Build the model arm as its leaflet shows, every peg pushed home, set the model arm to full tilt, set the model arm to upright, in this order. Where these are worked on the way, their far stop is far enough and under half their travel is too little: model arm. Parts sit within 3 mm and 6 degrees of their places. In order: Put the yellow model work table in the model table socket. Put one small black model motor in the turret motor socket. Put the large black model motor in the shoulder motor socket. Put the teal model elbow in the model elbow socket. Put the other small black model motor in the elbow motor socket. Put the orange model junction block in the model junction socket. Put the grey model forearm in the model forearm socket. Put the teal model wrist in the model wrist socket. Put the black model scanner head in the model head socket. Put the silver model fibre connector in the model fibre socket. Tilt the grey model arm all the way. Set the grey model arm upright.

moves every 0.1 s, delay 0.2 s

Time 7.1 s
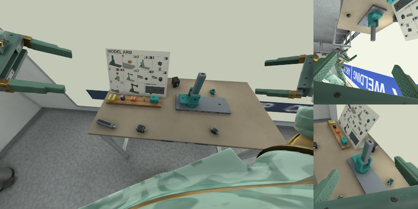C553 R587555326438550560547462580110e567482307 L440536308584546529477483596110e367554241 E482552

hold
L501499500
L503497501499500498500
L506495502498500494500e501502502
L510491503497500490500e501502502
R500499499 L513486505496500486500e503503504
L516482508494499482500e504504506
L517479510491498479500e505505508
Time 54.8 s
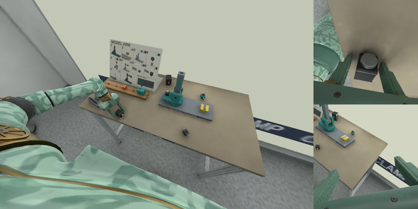C552 R626555246491550586587462532110e598482245 L435642342537590476553501585050e381565297 E521552

L500500500
L500499500500500500497
hold
L500500499500500500497
hold
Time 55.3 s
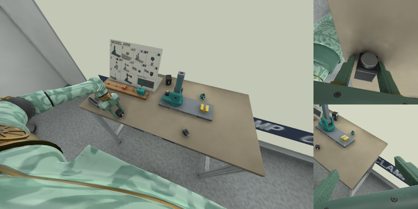C552 R626555246491550586587462532110e598482245 L435642342537590476553501585043e381565297 E521552

L500500500500500500497
hold
L500499500500500500496
hold
L500499500500500500496
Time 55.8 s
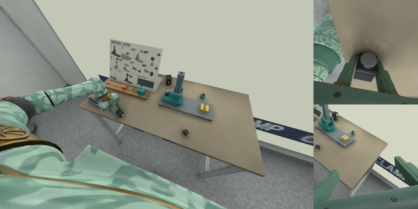C552 R626555246491550586587462532110e598482245 L435642342537590476553501585034e381565297 E521552

hold
hold
hold
L500500499500500500505
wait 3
L499495500
L500490500501501500500
L503484499503506499500
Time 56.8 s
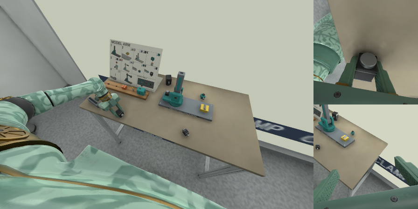C552 R626555246491550586587462532110e598482245 L435641342537590476553501585033e381565297 E521552

L506481499506510498500
L508484499508513498500
L510489499509515497500
L509491500510516498500
L509493500510516498500
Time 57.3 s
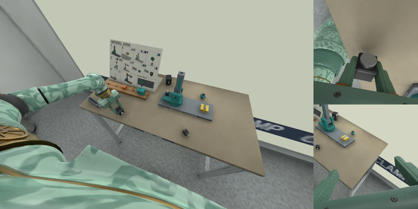C552 R626555246491550586587462532110e598482245 L438633342536591479566491575033e379561296 E521552

L509495500510515499500
L510495499511515499500
L510495499511515499500
L510496500511514500500
L510496500511514501500
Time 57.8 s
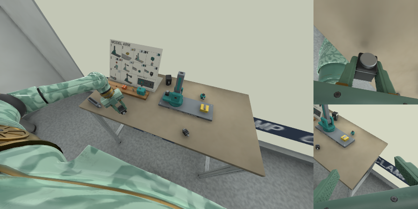C552 R626555246491550586587462532110e598482245 L444630341533593487584477548033e379561296 E521552

L510496500511515501500
L510496500511515501500
L510497500511515502500
L510497500511515502500
L511497500510515503500
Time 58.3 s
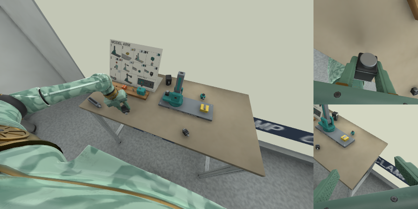C552 R626555246491550586587462532110e598482245 L449628342529596498594471517033e379562296 E521552

L511497500510515503500
L510497500510515503500
L510497499510515503500
L511498499510515504500
L511498500509516504500
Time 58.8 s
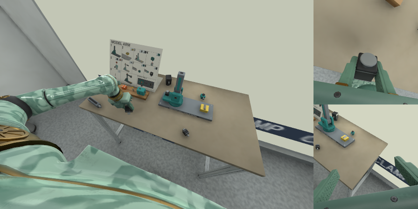C552 R626555246491550586587462532110e598482245 L455627342525596509596477484033e381564297 E521552

L511498500509516504500
L510498500509516504500
L511497500508516504500
L511497499508516505500
L511498499507516505500
